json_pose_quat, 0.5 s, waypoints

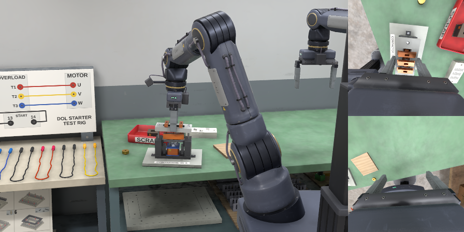R 450 -76 238, 0 0 -100, 0 -100 0, 110. L 364 413 120, -3 4 -100, 99 -10 -3, 55. Base. Camera -1059 454 577, 96 -3 -29, -3 -100 0
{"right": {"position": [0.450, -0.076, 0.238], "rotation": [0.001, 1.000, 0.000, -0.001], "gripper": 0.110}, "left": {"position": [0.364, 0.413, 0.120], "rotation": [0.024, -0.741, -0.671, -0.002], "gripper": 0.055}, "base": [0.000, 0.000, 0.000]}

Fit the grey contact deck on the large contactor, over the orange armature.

{"right": {"rotation": [0.000, 1.000, 0.000, 0.000]}, "left": {"position": [0.364, 0.413, 0.108], "rotation": [0.002, -0.741, -0.671, 0.000], "gripper": 0.051}}
